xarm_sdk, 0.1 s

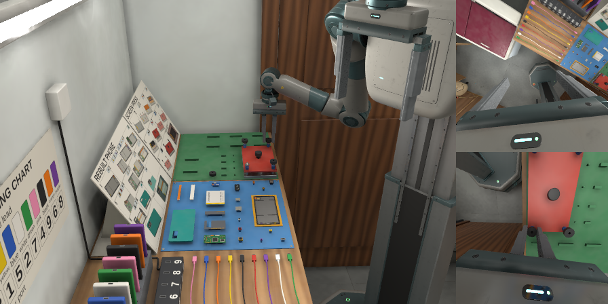R 40 -596 69, 0 0 -100, 72 -69 0, 25. L 500 154 562, 0 0 -100, 0 -100 0, 128. Base. Camera 1152 576 843, -54 -70 -46, -79 62 -2
right.set_servo_cartesian([39.7, -596.2, 68.9, -180.0, -0.2, 46.2])
right.set_gripper_position(163)
left.set_servo_cartesian([500.0, 153.5, 561.6, 180.0, 0.1, 0.1])
left.set_gripper_position(850)
base.move(0.0, 0.0, 0.0)

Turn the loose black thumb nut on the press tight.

right.set_servo_cartesian([38.8, -597.2, 67.5, -180.0, 0.0, 15.6])
right.set_gripper_position(139)
left.set_servo_cartesian([499.7, 153.3, 562.0, 180.0, 0.1, 0.1])
base.move(-0.1, 0.1, 0.0)
